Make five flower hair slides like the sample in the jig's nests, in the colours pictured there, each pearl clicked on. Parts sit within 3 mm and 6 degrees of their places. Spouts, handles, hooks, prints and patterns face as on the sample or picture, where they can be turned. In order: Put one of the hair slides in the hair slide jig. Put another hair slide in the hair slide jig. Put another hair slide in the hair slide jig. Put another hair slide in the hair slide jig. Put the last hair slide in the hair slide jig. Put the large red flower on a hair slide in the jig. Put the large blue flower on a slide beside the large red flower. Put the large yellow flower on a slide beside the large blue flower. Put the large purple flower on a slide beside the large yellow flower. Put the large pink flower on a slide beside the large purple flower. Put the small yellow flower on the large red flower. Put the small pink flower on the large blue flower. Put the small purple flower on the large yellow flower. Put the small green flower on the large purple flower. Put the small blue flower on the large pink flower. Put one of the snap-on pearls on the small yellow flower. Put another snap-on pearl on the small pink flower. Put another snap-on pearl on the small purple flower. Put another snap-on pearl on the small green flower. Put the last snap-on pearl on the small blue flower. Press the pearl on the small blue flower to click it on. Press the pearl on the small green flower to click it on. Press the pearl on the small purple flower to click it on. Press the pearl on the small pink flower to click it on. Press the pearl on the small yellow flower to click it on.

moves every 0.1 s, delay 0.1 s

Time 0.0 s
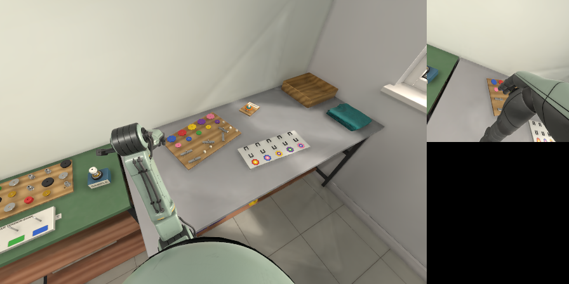C548 R442643360500600500494500600115t519487648i527625649m505626650r484626645e474655285 E496548

hold
Rm500498500
Ri497500500m500477498r500488501
Ri495500500m501448482r500451492
Ri493500499m502436455r502430465
Rm502454450r503441438
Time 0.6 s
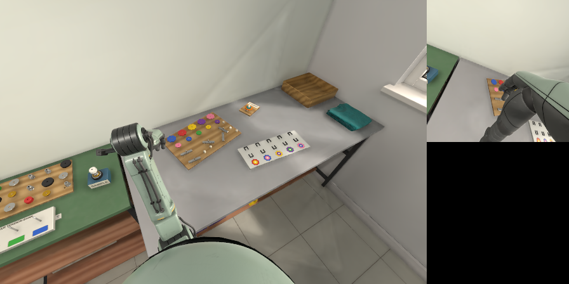C548 R442643360500600500494500600098t519487648i523624649m506585639r483591643e474655285 E496548

Rm502481465r503473445
hold
Rm500498492r500500491
Ri500501500m500500494
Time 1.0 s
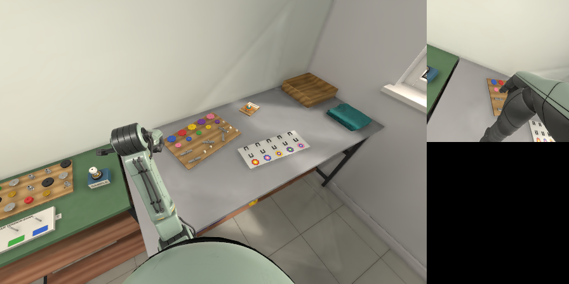C548 R442643360500600500494500600080t520487647i520621650m508553595r486548581e474655285 E496548

R496502499500498500500t500503501i500497500m500500496
R491504498500496500500t500507501i500494500
R484507497500493500500t500510501i500491500
R477511496500490500500t500511500i500490500
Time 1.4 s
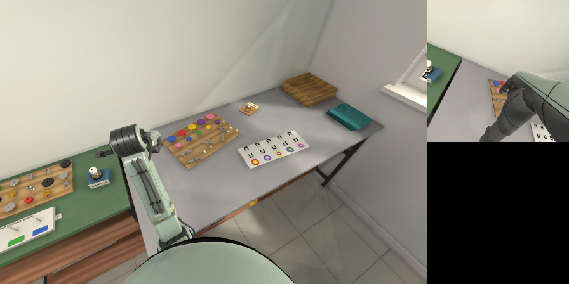C548 R440644359500600500491500600075t520490648i520617650m508553590r487548580e474655285 E496548

R470514495500487500500t500510500i500490500
R464516493500485500500t500510500i500490498
R461517493500484501500t500510500i500490492
R460518493500483501500t500510495i501490486
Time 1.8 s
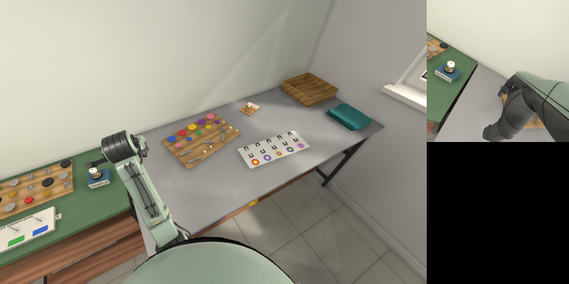C548 R428650357501600500473500596055t520504649i520604650m508553590r487548580e472656282 E496548

R464516493500484501500t501511488i502491483
R469514494500486501500t501510484i502491489
R476511495500489501500t501507487i501491495
R482508497500492501500t501507491i501490499
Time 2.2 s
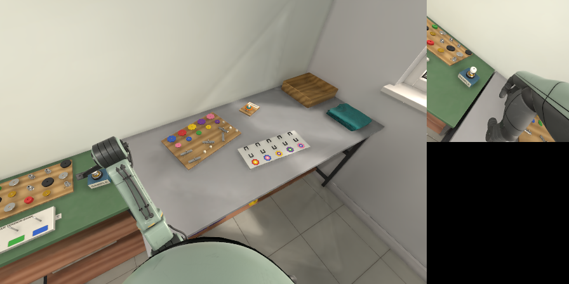C548 R411658354501600500449501586031t521520635i522588631m508553590r487548580e470656280 E496548

R488505498500495501500t501508496i501489500
R492503499500497501500t501510498i501495500
R496501499i501495500
R498501500500499500500t500506500i500496500
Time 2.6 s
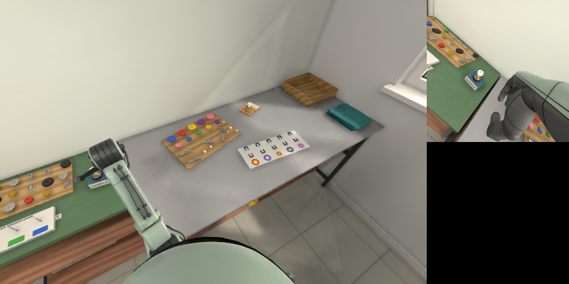C548 R406660353500600500443500582018t522528629i523578631m508552590r487548580e469656279 E496548

Rt500506500
R500500500t500499499i500497499
Rt501506497i502491496m500500497r500501498
Rt500500499i500500499m500500501r500501500
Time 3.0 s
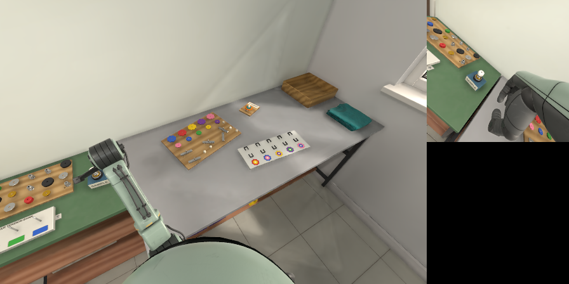C548 R405660353500600500443500582009t522534629i524573630m508552589r487548580e469656279 E496548

Rt500503501i500502501m500500501r500500501
Rt500501500i500501501m500500501r500500501 B500500498
Rt500507497i501493497m500500496r500500497 B500500492
Rt499501500i499501500m500501500r500499500 B500500482
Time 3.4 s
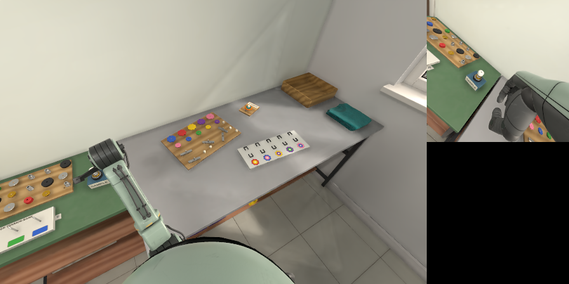C548 R405660353500600500443500582005t523538628i525572630m508552589r487549580e469656279 E496548

Rm500500501r500500501 B500500473
R501500501r500500502 B500500466
Rt500499501 B500500459
R501499500 B500500453
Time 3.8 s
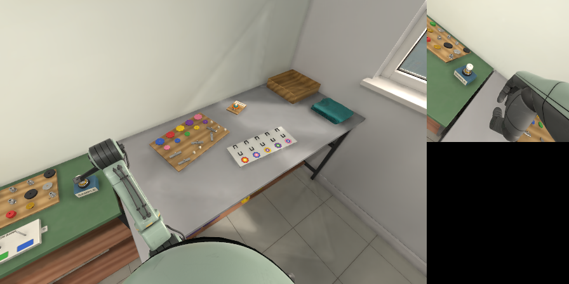C548 R405660353500600500443500582005t522539628i524573630m508553589r487548580e468656279 E496548

R501499500 B500500447
B500500442
B500500439
B500500436
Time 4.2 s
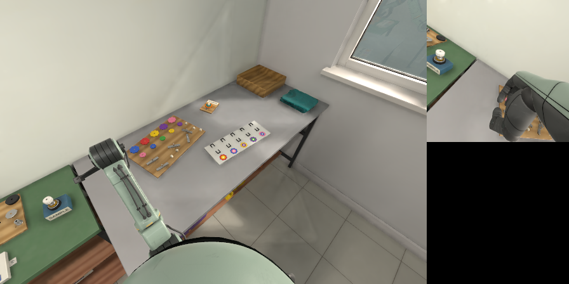C548 R406660353500600500443500582005t522539629i524574630m508552589r487549580e468656279 E496548

R501500500 B500500435
B500500434
R500500500 B500500436
B500500437
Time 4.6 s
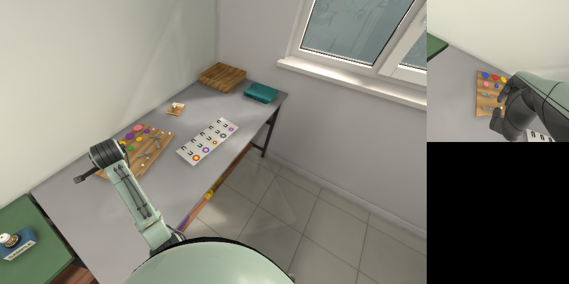C548 R406660353500600500443500582005t522539629i524574630m508552589r487549580e469656279 E496548

B500500440
B500500445
B500500450
B500500455
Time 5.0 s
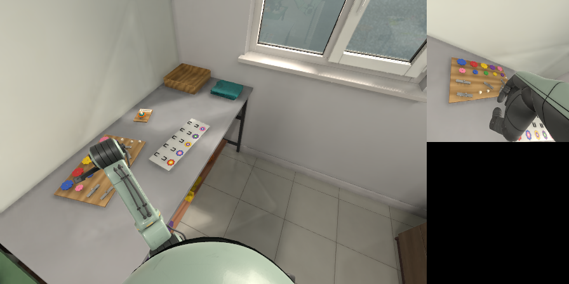C548 R406660354500600500443500582005t522539629i524574630m508552589r487549580e468656279 E496548

B500500462
B500500470
R499500499 B500500478
B500500487
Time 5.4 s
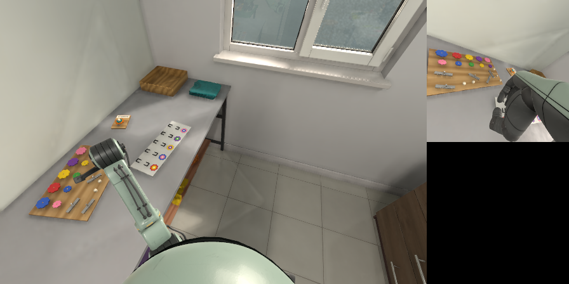C548 R406660354500600500443500582005t522539629i524574630m508552589r487549580e469656279 E496548

R499500499
B506500503
B516500511
B528500518
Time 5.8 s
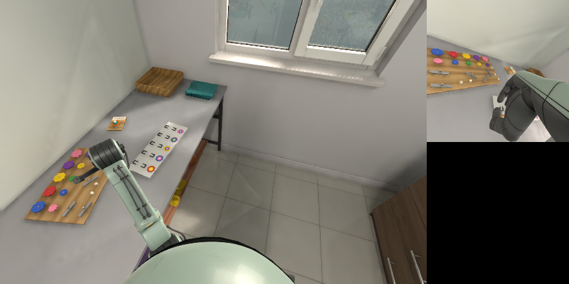C548 R405660354500600500443500582005t522539629i524574630m508552589r487549580e469656280 E496548

R499502504500500500500 B538501525
R499502502 B546501531
R499501500 B552502534
B555502535
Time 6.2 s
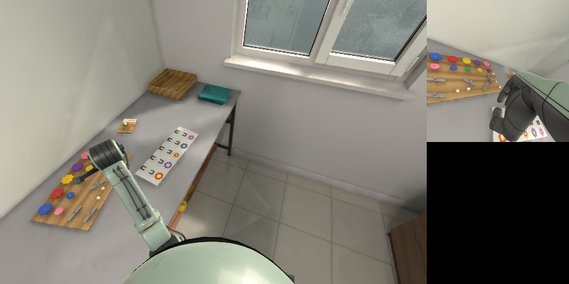C548 R405660353500600500443500582005t522539629i524574630m508552589r487549580e470656276 E496548

B557502536
B555502534
B551502533
B544501528
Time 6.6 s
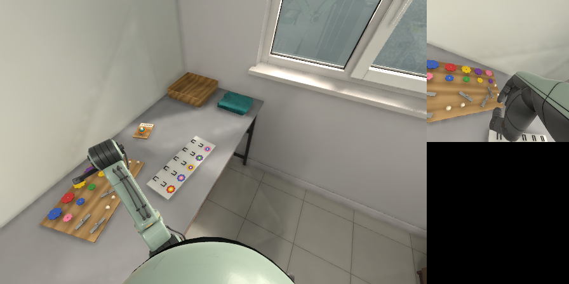C548 R405660353500600500443500582005t522539629i524574630m508552589r487549580e470656276 E496548

B536501522
B527501517
R501499499 B516500510
hold
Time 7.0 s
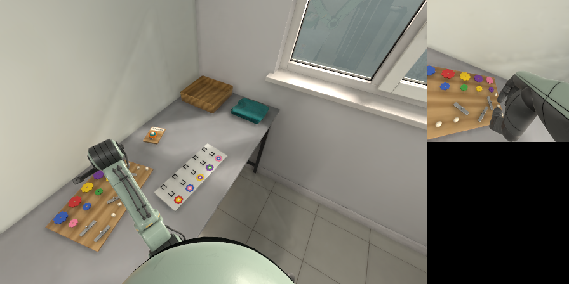C548 R405660353500600500443500582005t522539629i524574630m508552589r487549580e469656278 E496548

hold
hold
hold
hold
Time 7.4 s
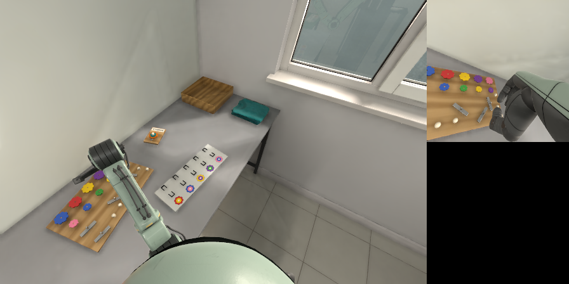C548 R405660354500600500443500582005t522539629i524574630m508552589r487549580e469656280 E496548

hold
hold
hold
hold
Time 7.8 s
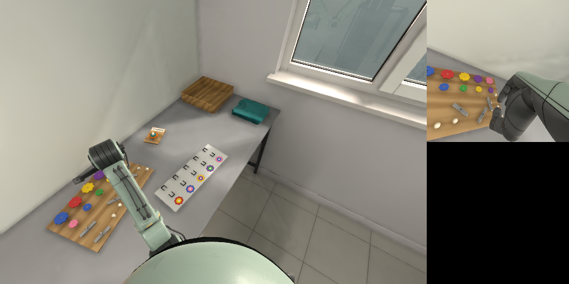C548 R405660353500600500443500582005t522539629i524574630m508552589r487549580e469656279 E496548

hold
hold
hold
hold
R500505500e500505500
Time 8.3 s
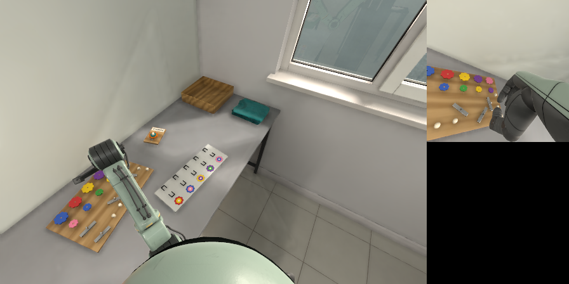C548 R405660353500600500443500582005t522539629i524574630m508552589r487549580e469656279 E496548

R500513500e500512500
R500520500e501519499
R500524500e501522498
R500525500e501522498
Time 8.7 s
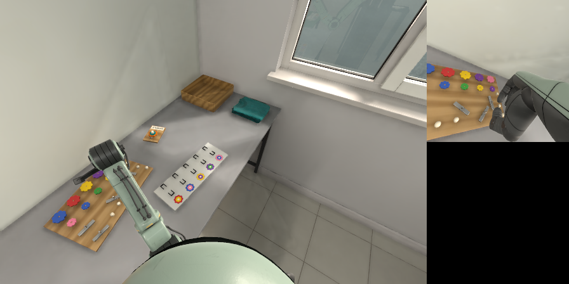C548 R405661353500600500443500582005t522539629i524574630m508552589r487549580e469657279 E496548

R500522500e501521499
R500519500e500520500
R500519500e500520500
R500516500e499519501
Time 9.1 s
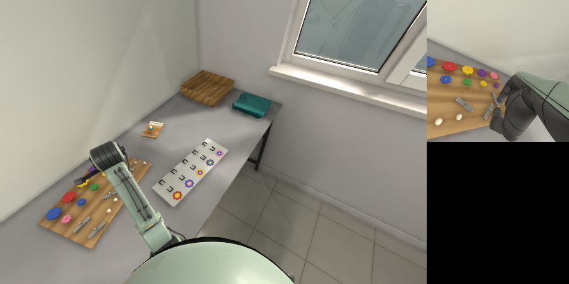C548 R405662353500600500443500582005t522539629i524574630m508552589r487549580e470657278 E496548

R500510500e498515503
hold
hold
hold
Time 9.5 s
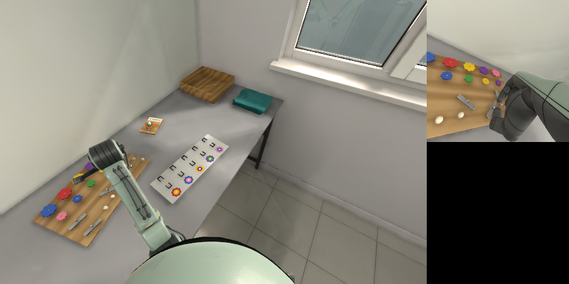C548 R405660353500600500443500582005t522539629i524574630m508552589r487549580e469656279 E496548

hold
hold
E510502
E536508
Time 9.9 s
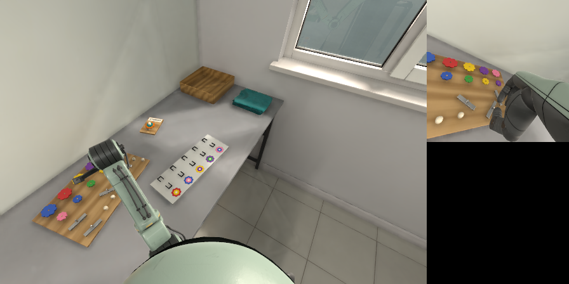C548 R405660353500600500443500582005t522539629i524574630m508552589r487549580e469656279 E497548

E567514
E589519
E592520
E573516
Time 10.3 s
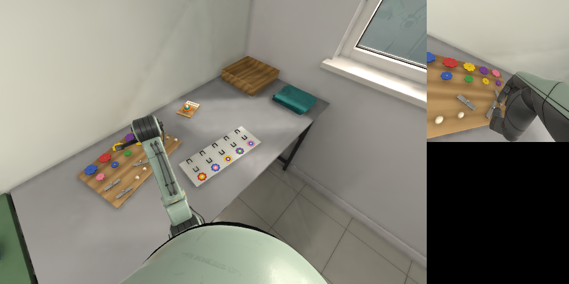C551 R443659376500600500468500595005t522539629i524574630m508552589r487549580e484655286 E513552

hold
hold
hold
hold
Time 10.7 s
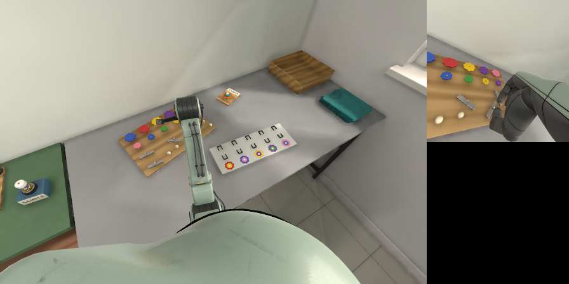C554 R473658384500600500487500599005t522539629i524574630m508552589r487549580e495654289 E524554

hold
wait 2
R502502502500498500500
R505504504501495500500
R508507507502493500500
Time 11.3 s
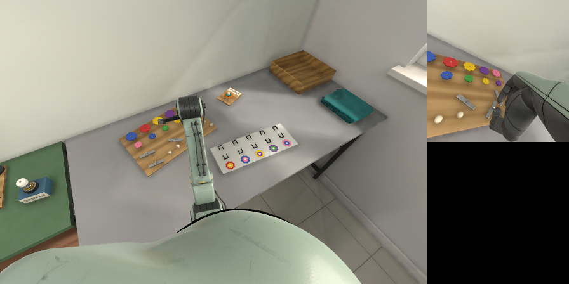C554 R474659385500600500485500599005t522539629i524574630m508552589r487549580e496654289 E524554

R510510509502491501500
R511513511503488501500
R513515512503487501500
R512514511503488501500
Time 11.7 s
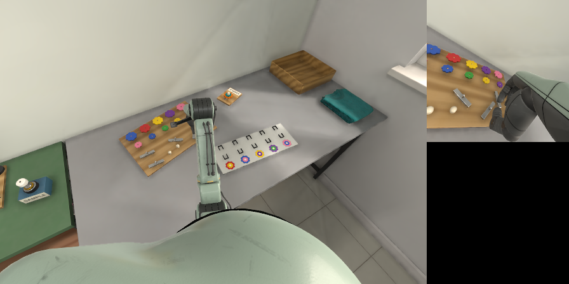C554 R478663390499600504470496595005t522539629i524574630m508552589r487549580e499655289 E524554

R510512509503489501500
R507510506502492501500
R505507505501495501500
R503505503501496501500
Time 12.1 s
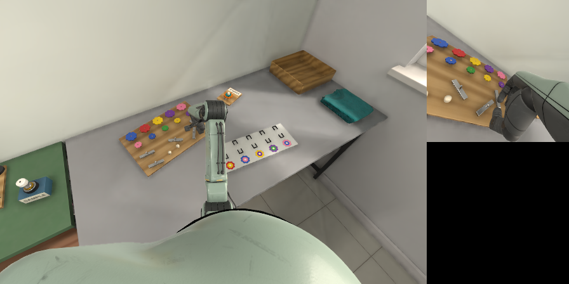C554 R482668393497600506456493590005t522539629i524574630m508552589r487549580e503655289 E524554

hold
R500502500501499500500
R500501500
hold
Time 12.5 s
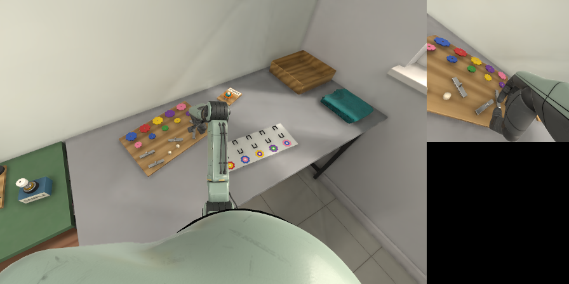C554 R482670394496600508453492588005t522539629i524574630m508552589r487549580e504655289 E524554

R500500500
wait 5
R498501501
R495504501
R491511502
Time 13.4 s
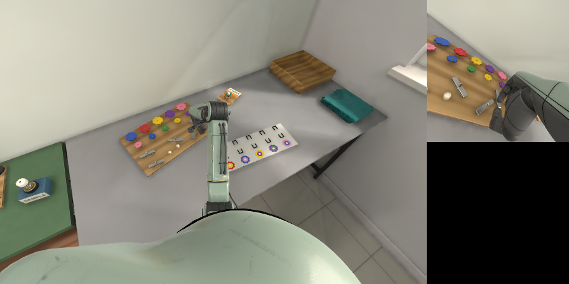C554 R482670394496600508453491588005t522539629i524574630m508552589r487549580e504655289 E524554

R488518502499500500500
R491515502
R496508501
R499504500
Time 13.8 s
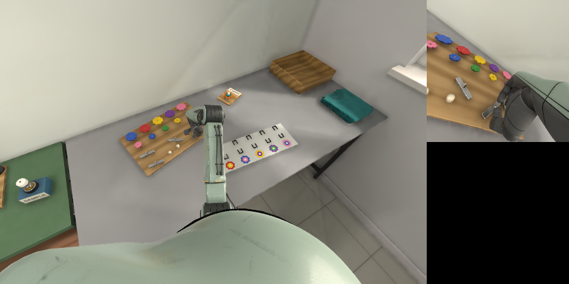C554 R478676395496600506453493588005t522539629i524574630m508552589r487549580e503655288 E524554

R500504500
R500505500
R500506500
R500505500
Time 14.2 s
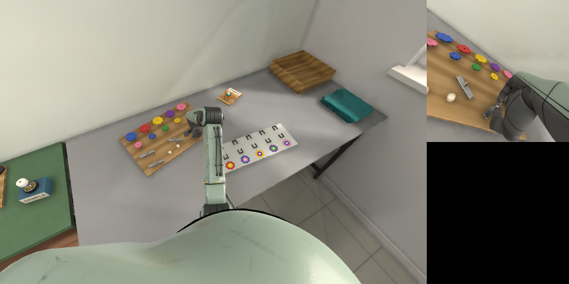C554 R478678395496600507453492588005t522539629i524574630m508552589r487549580e503655287 E524554

R500504500
hold
hold
hold
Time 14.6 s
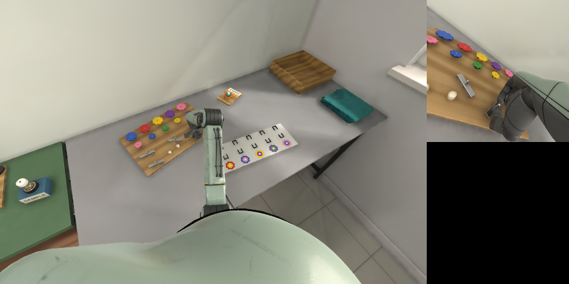C554 R478680395496600507453492588005t522539629i524574630m508552589r487549580e503656287 E524554

Rt500504500i500497501
Rt500506500i500496501
Ri500495500
Rt500504500i501495500
Rt500503500i501495500
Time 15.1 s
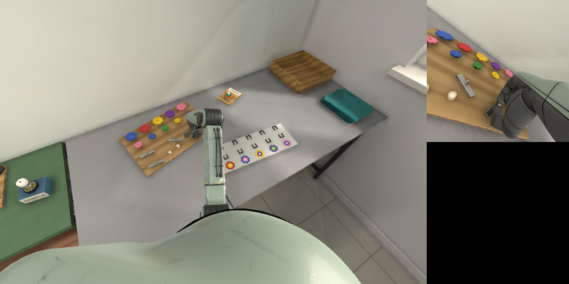C554 R478680395496600507453492588000t522544629i524569631m508552589r487549580e503656287 E524554

Rt500503500i501495500
Rt500500499i500499499
Rt501503497i501497497m500500498r500500498
Rt501506496i501494496m500500496r500500496
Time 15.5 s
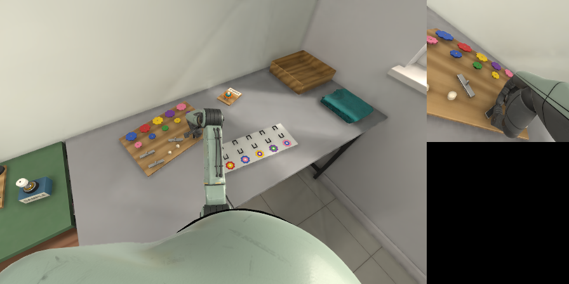C554 R478680395496600507453492588000t522545629i525567631m508552589r487549580e503656287 E524554

hold
R500498500t501506497i501494497m500500496r500500496
R500493500m500500496r500500497
R501488499m500500496r500500497
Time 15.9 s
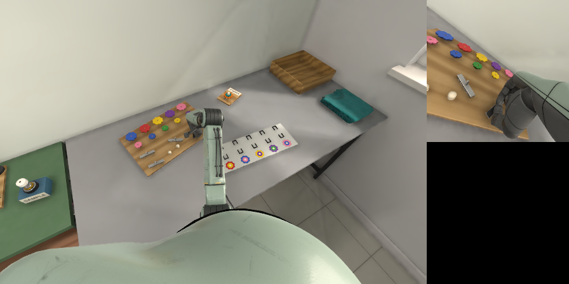C554 R478679395496600507453492588000t522546628i525565630m508553584r487549575e503656287 E524554

R503485498m500500496r500501497
R508483494500498500500
R517481487500494500500m500500496r500501497
R527484479500491500500
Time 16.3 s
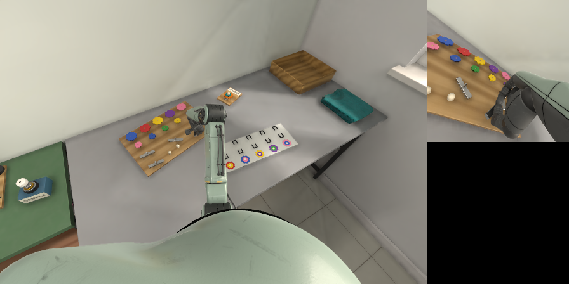C554 R480672393496600507451492587000t522546628i526565630m508553580r487550571e503655288 E524554

R536490473500488500500m500501497r500501497
R541496469499487500500
R543501468499487500500
R539505470499488500500r500501499
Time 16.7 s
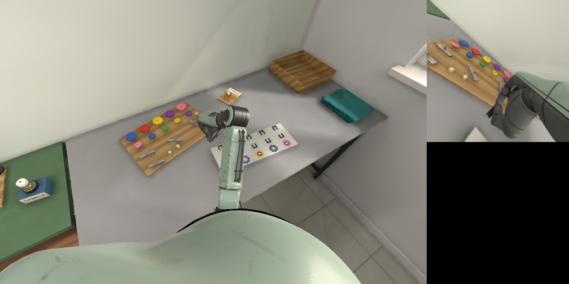C554 R496668381495600507437491577000t522546628i526565630m508554576r486551568e510657284 E524554

R533508474499489500500
R526509480499491500500
R519508486499494500500
R513507490499496500500
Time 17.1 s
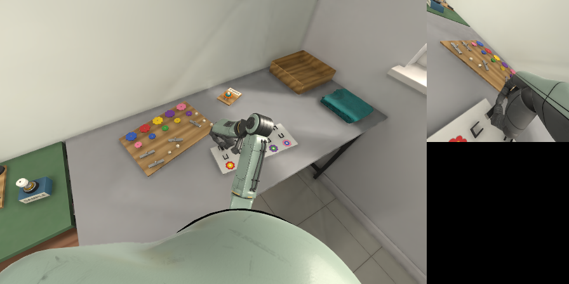C554 R509671371494600506426491567000t522546628i526565630m508554576r486551567e516658279 E524554

R508506494499497500500
R504504497499498500500
R501502499
R500501500
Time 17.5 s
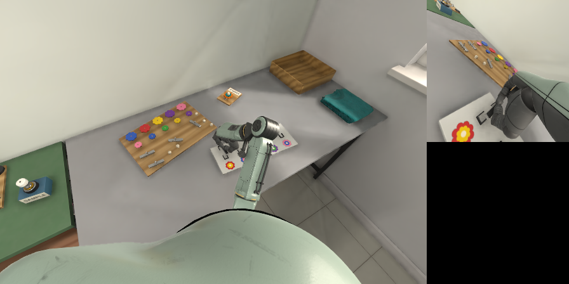C554 R512674368493600505424491564000t522546628i526565630m508554576r486551567e517659278 E524554

R500501500
hold
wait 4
R500504499502502501500
R500508498505505502500
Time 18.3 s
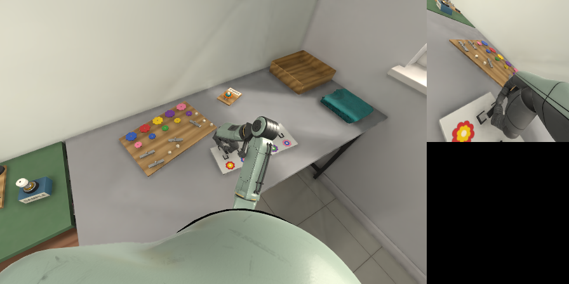C554 R512674368493600505424492564000t522546628i526565630m508554576r486551567e517659278 E524554

R500508497505505502500
R500506498503503501500
R500504499
R500504500501501500500
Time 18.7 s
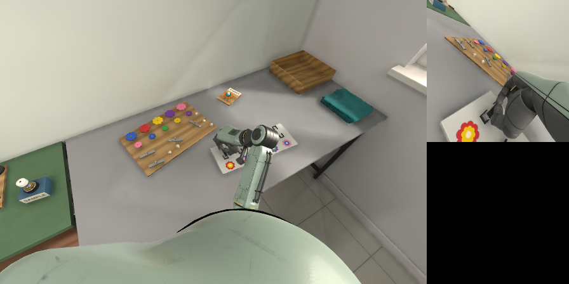C554 R512677368491599511428486568000t522546628i526565630m508554576r486552567e516661272 E524554

R501503499
R501501498500500500500
R500501499498500499500
R500503500496500498500
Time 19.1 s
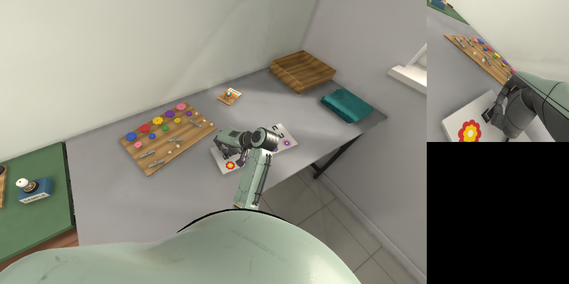C554 R512678367491599512428485568000t522546628i525566630m508554576r486552567e515661270 E524554

R500503501495500498500
R499502502496500499500t502506498
hold
R500501500
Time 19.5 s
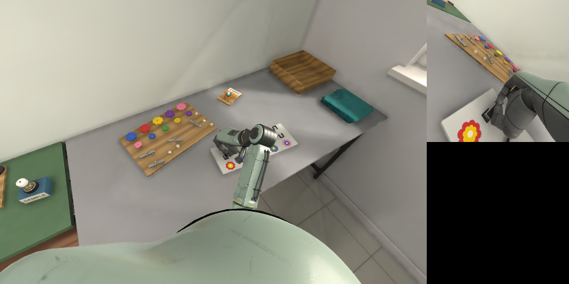C554 R512679368494600506428491569000t522546628i526565630m508554576r486552567e515661273 E524554

hold
hold
Rt501504498i500495498
Rt500502499i500498499
Rt500499500i500501500
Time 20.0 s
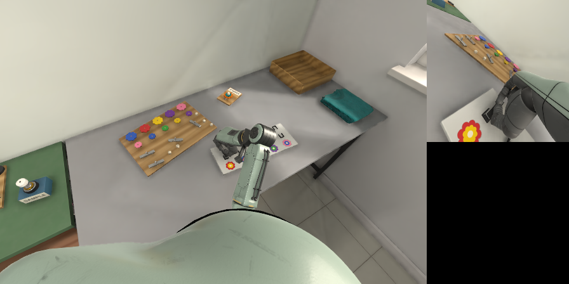C554 R512680368494600506428491569000t523546628i525566630m508554576r486552567e515661273 E524554

hold
Rt500499500i500501500
Rt500499500i500501500
Rt500497500i500503500
Rt501495500i500505500
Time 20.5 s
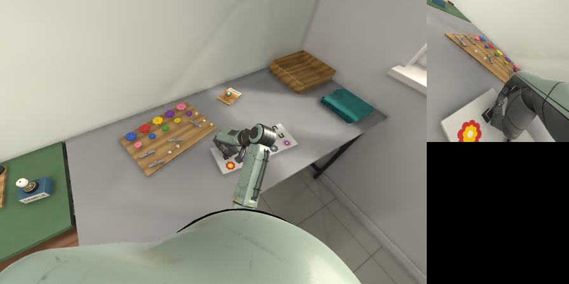C554 R512680368494600506428491569000t522544628i525568630m508554576r486552567e515661273 E524554

Rt501497500m500500502r500499502
Rt500499500i499502500m500499507r500498506
R500499500i499501500m500500507r500497508
R500497500t499500500m500500507r500498508
